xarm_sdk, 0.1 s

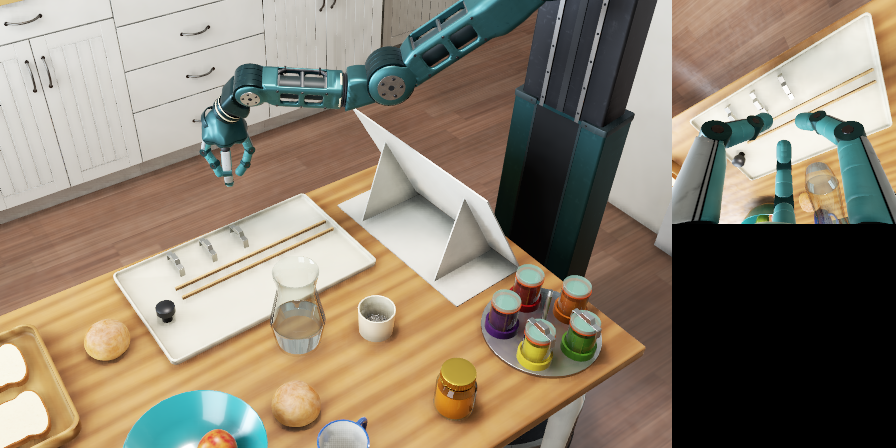R 518 -402 198, 0 0 -100, -41 91 0, 30, tips 0 -23 153, 20 12 152, -20 12 152. Base. Camera 1207 709 1155, -51 -57 -65, -75 67 0
arm.set_servo_cartesian([518.0, -402.4, 198.4, -179.9, 0.0, -155.9])
arm.set_gripper_position(172)
arm.move_thumb(0.0, -23.3, 152.8)
arm.move_index(20.1, 11.6, 152.5)
arm.move_middle(-20.1, 11.6, 152.1)
base.move(0.0, 0.0, 0.0)

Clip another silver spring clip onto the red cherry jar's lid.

arm.set_servo_cartesian([518.1, -402.5, 177.2, -179.9, 0.0, -155.9])
arm.move_thumb(0.0, -23.5, 152.9)
arm.move_index(20.2, 11.6, 152.4)
arm.move_middle(-20.2, 11.6, 152.1)
base.move(0.1, 0.0, 0.0)
